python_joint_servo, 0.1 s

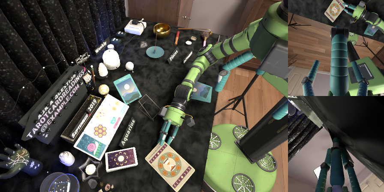R joints 16 39 -36 103 50 -23 88, 561 -105 28, 72 60 -36, -36 -12 -93, 28. L joints 144 -6 -132 42 -24 107 -143, 477 18 456, 0 0 -100, 0 -100 0, 102. Torso joints 651. Camera 733 127 715, -23 -56 -80, -91 40 -2
right.servo_j([0.283, 0.685, -0.631, 1.800, 0.866, -0.410, 1.543])
right.gripper.move(0.028)
left.servo_j([2.507, -0.098, -2.298, 0.729, -0.421, 1.870, -2.503])
left.gripper.move(0.102)
torso.move(0.651)

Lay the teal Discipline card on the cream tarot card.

right.servo_j([0.263, 0.695, -0.621, 1.820, 0.859, -0.408, 1.549])
left.servo_j([2.508, -0.098, -2.298, 0.730, -0.421, 1.870, -2.503])
